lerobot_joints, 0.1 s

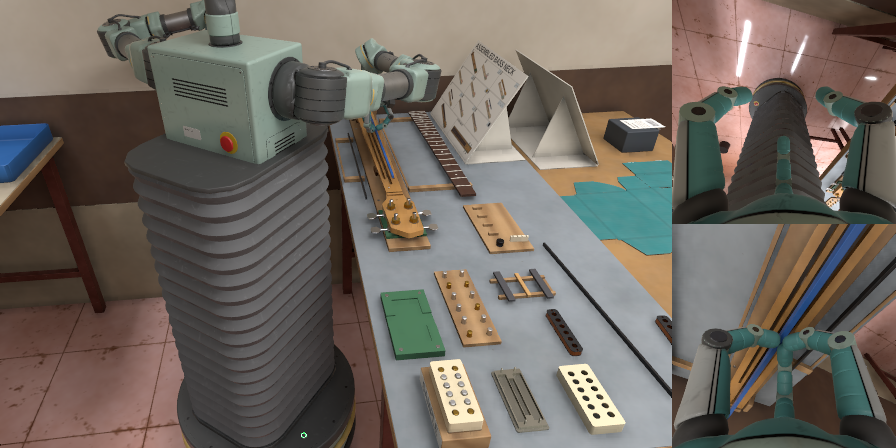R joints 80 13 -85 74 -140 109 78, 579 -47 73, 6 -3 -100, -60 80 -6, 2, tips 0 -14 133, 6 4 132, -5 4 132. L joints 87 74 -76 122 -127 123 -4, 379 373 188, 0 -1 -100, 98 -18 1, 80, tips 0 48 147, 42 -24 146, -41 -24 146. Torso joints 371. Base. Camera -761 -766 709, 70 46 -55, 53 -85 -2
{"right_j1.pos": 80.0, "right_j2.pos": 13.0, "right_j3.pos": -84.6, "right_j4.pos": 74.2, "right_j5.pos": -139.7, "right_j6.pos": 109.4, "right_j7.pos": 78.3, "right_grip.pos": 2, "right_thumb_x.pos": 0.0, "right_thumb_y.pos": -13.5, "right_thumb_z.pos": 132.7, "right_index_x.pos": 5.6, "right_index_y.pos": 4.3, "right_index_z.pos": 132.2, "right_middle_x.pos": -5.2, "right_middle_y.pos": 4.3, "right_middle_z.pos": 131.9, "left_j1.pos": 87.4, "left_j2.pos": 73.7, "left_j3.pos": -76.2, "left_j4.pos": 122.1, "left_j5.pos": -127.5, "left_j6.pos": 123.3, "left_j7.pos": -4.3, "left_grip.pos": 56, "left_thumb_x.pos": 0.0, "left_thumb_y.pos": 48.2, "left_thumb_z.pos": 146.9, "left_index_x.pos": 41.6, "left_index_y.pos": -24.3, "left_index_z.pos": 146.3, "left_middle_x.pos": -41.3, "left_middle_y.pos": -24.4, "left_middle_z.pos": 146.2, "t1.pos": 371.0, "forward.pos": 0.0, "left.pos": 0.0, "turn_left.pos": 0.0}

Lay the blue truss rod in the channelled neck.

{"right_j1.pos": 79.4, "right_j2.pos": 12.5, "right_j3.pos": -85.0, "right_j4.pos": 74.0, "right_j5.pos": -140.2, "right_j6.pos": 109.1, "right_j7.pos": 78.8, "right_grip.pos": 0, "right_thumb_x.pos": 0.0, "right_thumb_y.pos": -2.9, "right_thumb_z.pos": 125.5, "right_index_x.pos": -6.6, "right_index_y.pos": -4.1, "right_index_z.pos": 120.7, "right_middle_x.pos": 6.7, "right_middle_y.pos": -3.9, "right_middle_z.pos": 120.7, "left_j1.pos": 87.4, "left_j2.pos": 73.6, "left_j3.pos": -76.2, "left_j4.pos": 122.1, "left_j5.pos": -127.5, "left_j6.pos": 123.3, "left_j7.pos": -4.2, "left_grip.pos": 56, "left_thumb_x.pos": 0.0, "left_thumb_y.pos": 48.1, "left_thumb_z.pos": 147.0, "left_index_x.pos": 41.8, "left_index_y.pos": -24.3, "left_index_z.pos": 146.3, "left_middle_x.pos": -41.7, "left_middle_y.pos": -24.5, "left_middle_z.pos": 146.1, "t1.pos": 371.0, "forward.pos": 0.0, "left.pos": 0.1, "turn_left.pos": 0.0}
